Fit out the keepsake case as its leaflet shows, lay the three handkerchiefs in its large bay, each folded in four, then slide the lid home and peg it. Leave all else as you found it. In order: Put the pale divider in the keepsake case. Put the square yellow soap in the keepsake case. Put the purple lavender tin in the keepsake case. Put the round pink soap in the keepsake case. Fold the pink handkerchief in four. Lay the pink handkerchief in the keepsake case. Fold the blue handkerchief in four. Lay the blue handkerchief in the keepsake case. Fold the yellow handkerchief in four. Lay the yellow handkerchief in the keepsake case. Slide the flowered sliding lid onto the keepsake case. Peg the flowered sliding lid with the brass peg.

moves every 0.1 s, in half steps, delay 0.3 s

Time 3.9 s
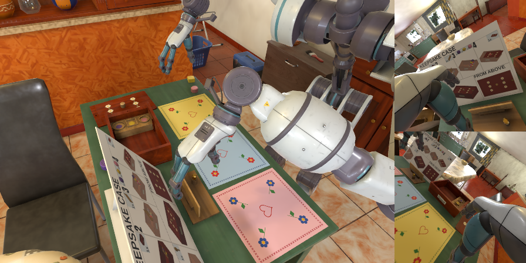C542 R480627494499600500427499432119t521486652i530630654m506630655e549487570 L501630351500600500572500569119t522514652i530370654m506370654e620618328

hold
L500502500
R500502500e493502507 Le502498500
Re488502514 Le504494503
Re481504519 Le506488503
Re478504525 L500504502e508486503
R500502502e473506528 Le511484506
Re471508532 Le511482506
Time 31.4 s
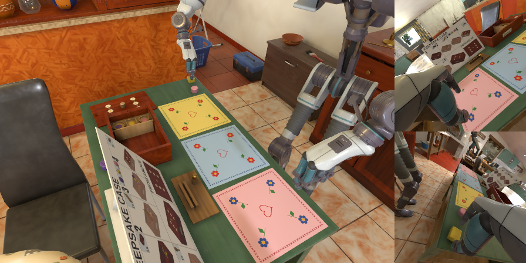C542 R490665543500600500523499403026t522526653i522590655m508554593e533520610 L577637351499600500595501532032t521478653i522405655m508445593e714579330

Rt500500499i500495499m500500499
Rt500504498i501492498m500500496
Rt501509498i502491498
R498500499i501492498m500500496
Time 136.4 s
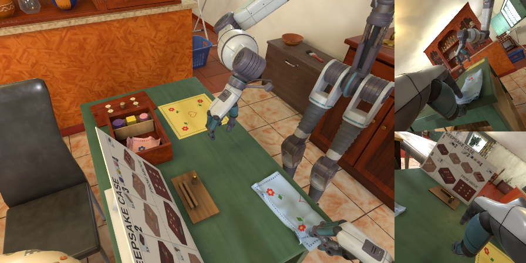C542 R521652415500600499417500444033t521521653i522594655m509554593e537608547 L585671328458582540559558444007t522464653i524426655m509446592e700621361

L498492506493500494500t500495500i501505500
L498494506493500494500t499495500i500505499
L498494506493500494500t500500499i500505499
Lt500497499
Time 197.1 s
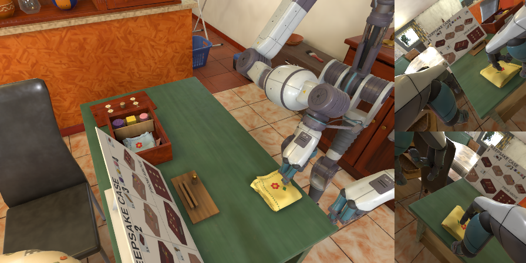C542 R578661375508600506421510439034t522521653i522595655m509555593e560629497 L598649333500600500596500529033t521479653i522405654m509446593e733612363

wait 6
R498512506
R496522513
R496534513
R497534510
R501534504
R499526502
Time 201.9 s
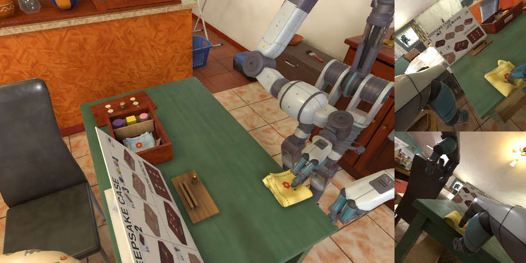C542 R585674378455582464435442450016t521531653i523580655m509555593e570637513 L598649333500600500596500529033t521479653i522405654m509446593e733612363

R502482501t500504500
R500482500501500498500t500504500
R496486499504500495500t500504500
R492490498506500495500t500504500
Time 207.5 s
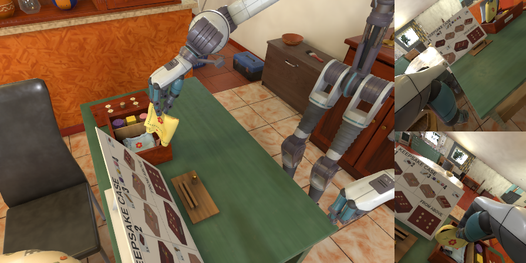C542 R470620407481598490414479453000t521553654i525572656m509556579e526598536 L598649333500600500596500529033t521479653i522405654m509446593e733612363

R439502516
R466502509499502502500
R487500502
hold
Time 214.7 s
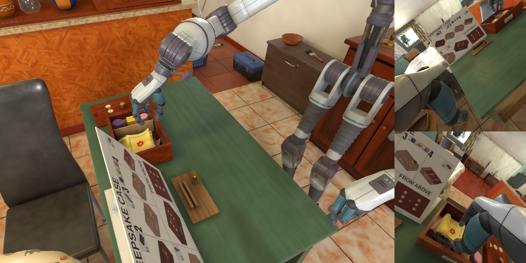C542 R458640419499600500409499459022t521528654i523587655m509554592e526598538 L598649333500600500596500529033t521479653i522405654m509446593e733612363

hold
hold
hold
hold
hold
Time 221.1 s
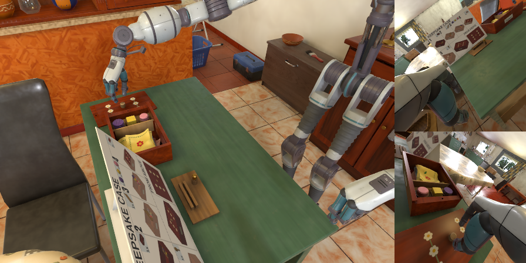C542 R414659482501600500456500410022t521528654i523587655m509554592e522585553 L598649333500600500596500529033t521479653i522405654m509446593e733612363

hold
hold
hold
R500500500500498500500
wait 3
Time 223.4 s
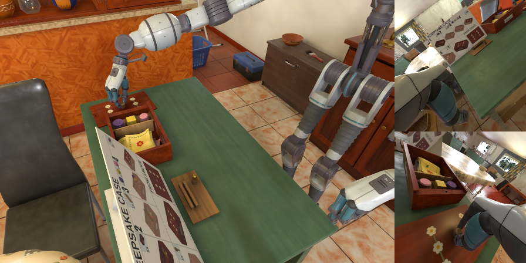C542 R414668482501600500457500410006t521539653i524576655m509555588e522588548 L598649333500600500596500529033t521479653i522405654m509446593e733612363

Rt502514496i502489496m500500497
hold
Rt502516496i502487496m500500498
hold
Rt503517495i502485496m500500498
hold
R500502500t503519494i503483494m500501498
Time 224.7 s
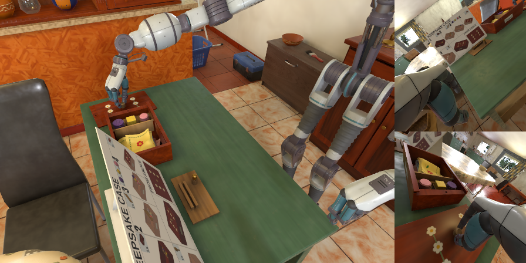C542 R414667481501600500457500410006t521540653i524575654m509556580e522588549 L598650333500600500596500529033t521479653i522405654m509446593e733612363

R501424504498526499500e503466555
R499448510498542499500
R500478515499554498500
R497486516498560499500
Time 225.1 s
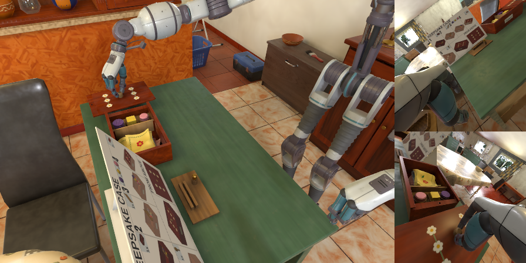C542 R414651482501600500452500412005t521540653i524576654m509555579e522582558 L598649333500600500596500529033t521479653i522405654m509446593e733612363

R496490515500562500500
R499496516500562500500
R497498516500562500500
R497500516500562500500
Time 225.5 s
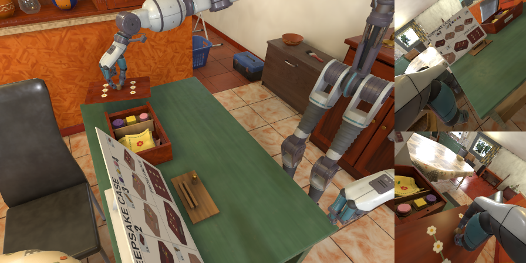C542 R413644484501600499425500434005t521540653i524576654m509555579e524578568 L598649333500600500596500529033t521479653i522405654m509446593e733612363

R497502516500564500500
R497502516502564501500
R497500516502564501500
R495500517502564501500
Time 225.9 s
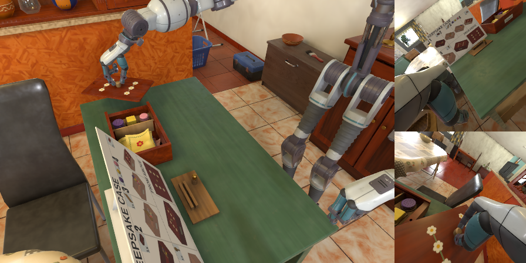C542 R412643488501600498403500477005t521540653i524576654m509555579e526580570 L598649333500600500596500529033t521479653i522405654m509446593e733612363

R496502513502562501500e489516457
R499506512502558499500e489514453
R501512504502550499500e491514454
R505520497502538499500
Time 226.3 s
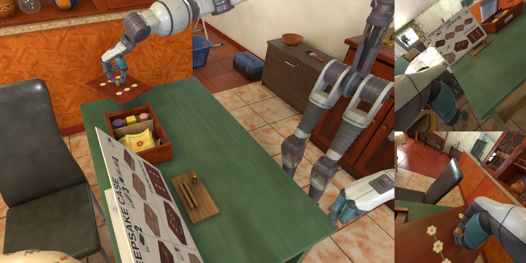C542 R412643491499600498401500516005t521540653i524576654m509555579e526583566 L598649333500600500596500529033t521479653i522405654m509446593e733612363

R508526488502522499500
R509524484
R508516486
hold
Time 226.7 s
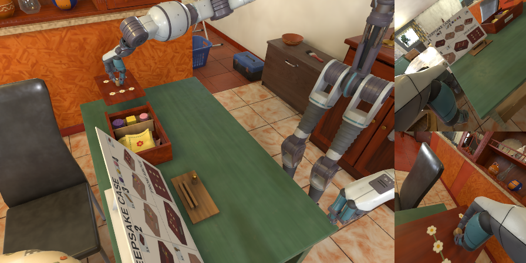C542 R412646492499600498414500551005t521540653i524576654m509555579e524587556 L598649333500600500596500529033t521479653i522405654m509446593e733612363

hold
hold
hold
hold
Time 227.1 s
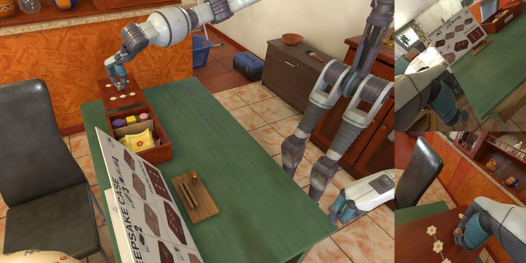C542 R413649490499600499415500552005t521540653i524576654m509555579e524588555 L598649333500600500596500529033t521479653i522405654m509446593e733612363

hold
hold
hold
Rt504520494i503481494m500501499
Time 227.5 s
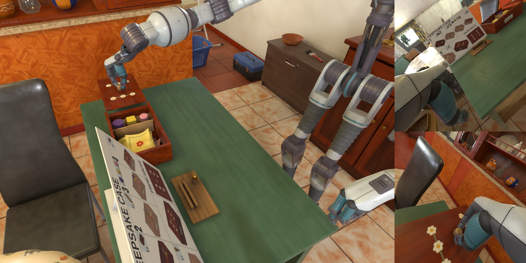C542 R413649490499600499415500552005t521540653i524576654m509555579e524588555 L598649333500600500596500529033t521479653i522405654m509446593e733612363

hold
hold
hold
hold
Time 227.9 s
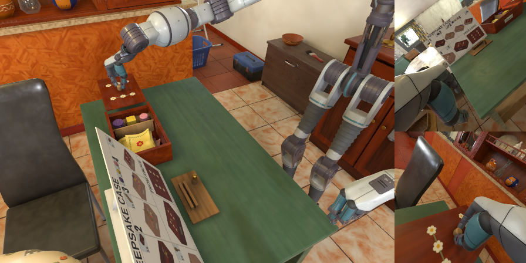C542 R413649490499600499415500552005t522540653i524576655m509556579e524588555 L598649333500600500596500529033t521479653i522405654m509446593e733612363

hold
hold
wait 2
Rt502519494i504479493
hold
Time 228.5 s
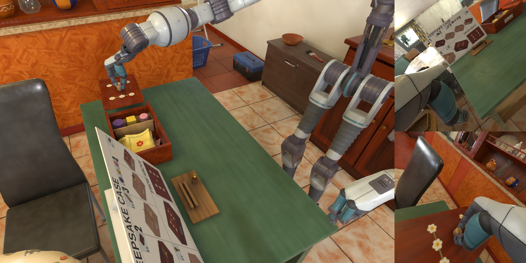C542 R413649490499600499415500552005t522541653i524576655m509556578e524588555 L598649333500600500596500529033t521479653i522405654m509446593e733612363

hold
hold
hold
hold
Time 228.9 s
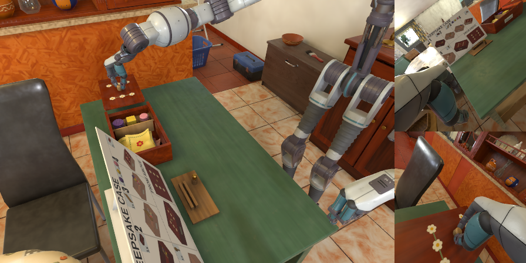C542 R413649490499600499415500552005t522540653i525576655m509556578e524588555 L598649333500600500596500529033t521479653i522405654m509446593e733612363

hold
hold
hold
hold
hold
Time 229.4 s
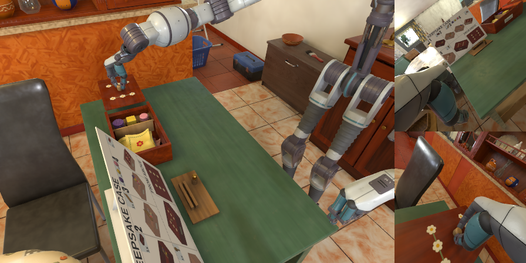C542 R413649490499600499415500552005t522540653i525576655m509556578e524588555 L598649333500600500596500529033t521479653i522405654m509446593e733612363

hold
hold
hold
hold
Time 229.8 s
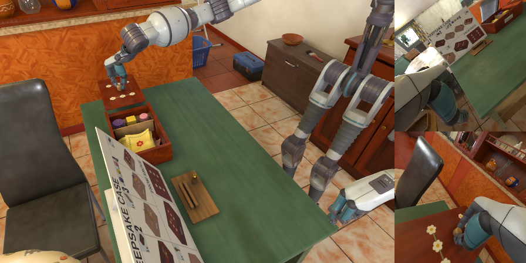C542 R413649490499600499415500552005t522540653i525576655m509556578e524588555 L598649333500600500596500529033t521479653i522405654m509446593e733612363

hold
hold
hold
hold
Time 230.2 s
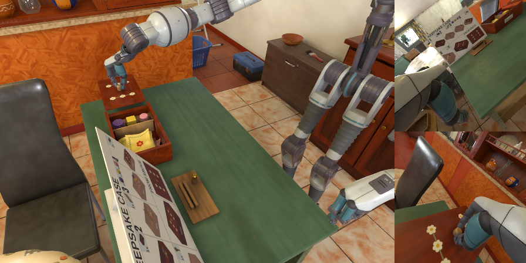C542 R413649490499600499415500552005t522540653i525576655m509556578e524588555 L598649333500600500596500529033t521479653i522405654m509446593e733612363

hold
hold
hold
hold
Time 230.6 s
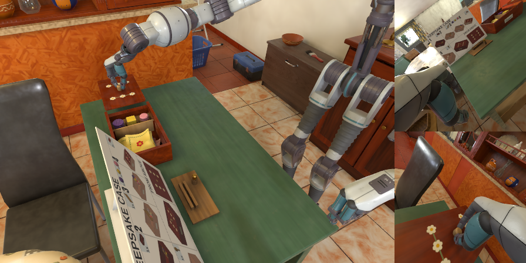C542 R413649490499600499415500552005t522540653i525576655m509556578e524588555 L598649333500600500596500529033t521479653i522405654m509446593e733612363

hold
hold
hold
R503502497501500504500
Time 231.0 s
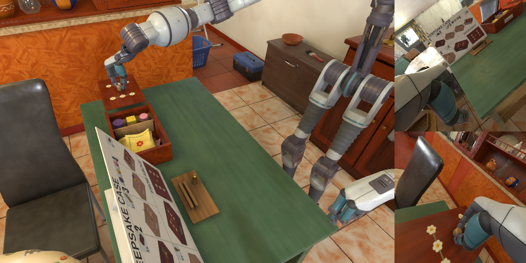C542 R413649490499600499415500552005t522540653i525576655m509556578e524588555 L598649333500600500596500529033t521479653i522405654m509446593e733612363

R506504493502500507500
R507508492
R505506491
hold
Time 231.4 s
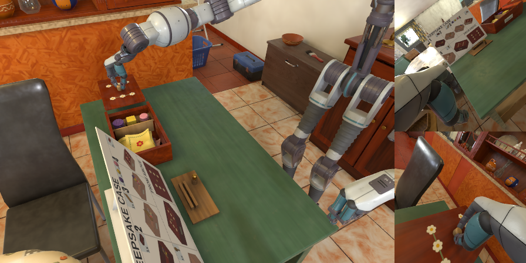C542 R413649490498600499415499552005t522540653i525576655m509556578e524588555 L598649333500600500596500529033t521479653i522405654m509446593e733612363

R501502496
R501500498
hold
hold
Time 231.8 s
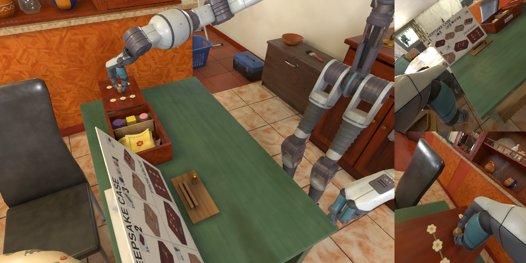C542 R414650489496600500415497552005t522540653i525576655m509556578e525589554 L598649333500600500596500529033t521479653i522405654m509446593e733612363

hold
hold
R501500496
R504500493
R505502489
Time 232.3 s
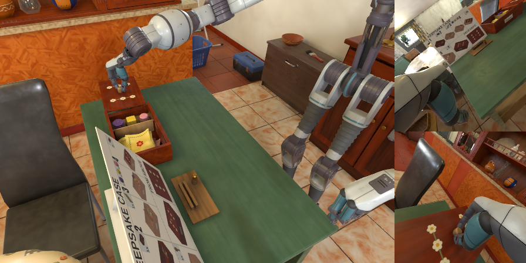C542 R414651489496600500415497552005t522540653i525576655m509556578e525589554 L598649333500600500596500529033t521479653i522405654m509446593e733612363

R505502489
R505500489
R505498489
R504498487
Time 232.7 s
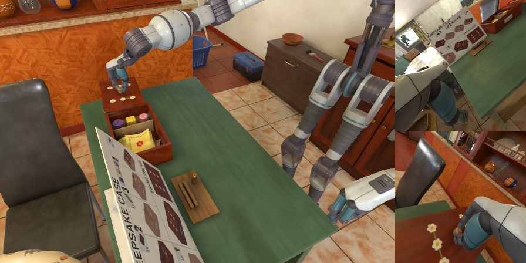C542 R415651488496600500415497552005t523540653i525576655m509556578e525589554 L598649333500600500596500529033t521479653i522405654m509446593e733612363

R504500487
R503500488
R505498489
R505498491
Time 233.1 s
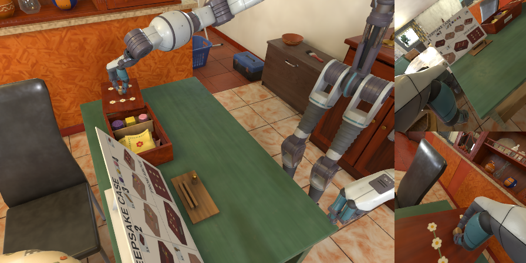C542 R416651485496600500415497552005t523541653i525576655m509556578e525590553 L598649333500600500596500529033t521479653i522405654m509446593e733612363

hold
R501500496
hold
hold
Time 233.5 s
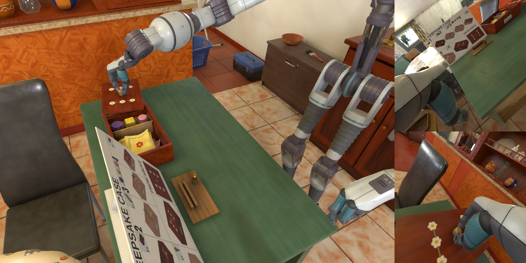C542 R417651484496600500415497552005t523541653i525576655m509556578e525590552 L598649333500600500596500529033t521479653i522405654m509446593e733612363

hold
R505498489
R511498476t500518494i503479492
R519500456
R525500443
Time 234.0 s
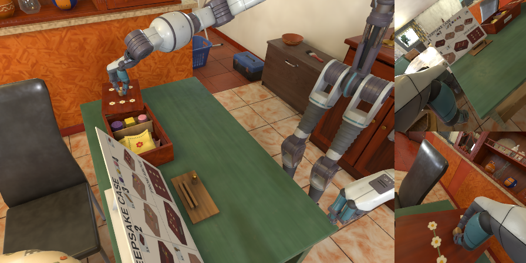C542 R417651484496600500415497552005t524541653i525576655m509556578e525591552 L598649333500600500596500529033t521479653i522405654m509446593e733612363

R530500434e497508466
R533500430e496508463
R533498430e497510462
R532500432e500512458
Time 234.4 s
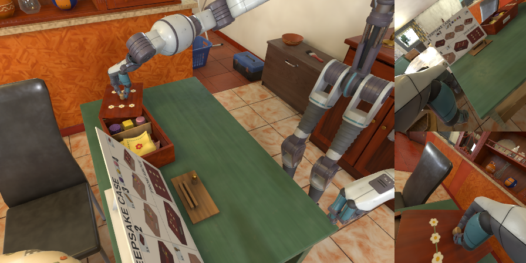C542 R421651474496600500415497552005t524541653i524576655m509556578e525593546 L598649333500600500596500529033t521479653i522405654m509446593e733612363

R531500430t502509497i502488496e500512456
R528500433e500510458
R523504450t500491503i498510503m499498514
R515502471t500494503i498506503
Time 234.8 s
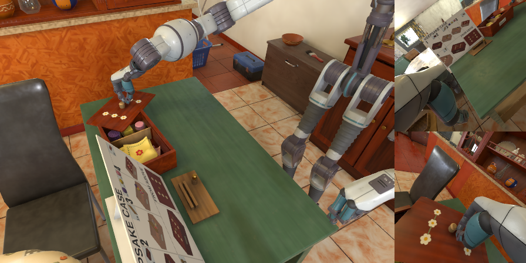C542 R427651462496600500415497552000t522551650i526566652m509556578e524594541 L598649333500600500596500529033t521479653i522405654m509446593e733612363

R505498489t500499501i499501501m500499510
Rt499497501i499503501m500501503
Rt500499500i500501500
Rt500505499i500495499m500500499
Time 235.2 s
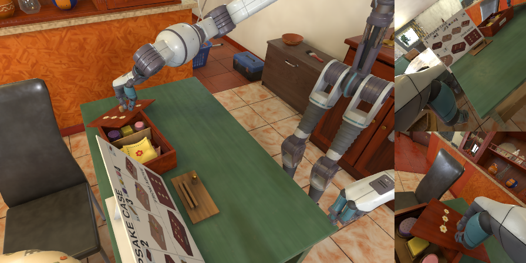C542 R431651453496600500415497552000t522545652i525572655m508554591e524596534 L598649333500600500596500529033t521479653i522405654m509446593e733612363

Rt500499500i500501500m500500501
Rt501505499i501495499m500500499
Rt500497501i500503501m500500501
hold
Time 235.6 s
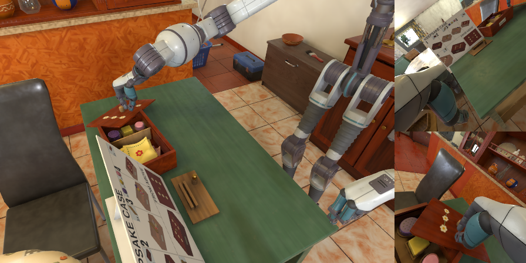C542 R431651453496600500415497552000t522547652i525569654m508554592e524596534 L598649333500600500596500529033t521479653i522405654m509446593e733612363

Ri499503501
hold
hold
hold
hold
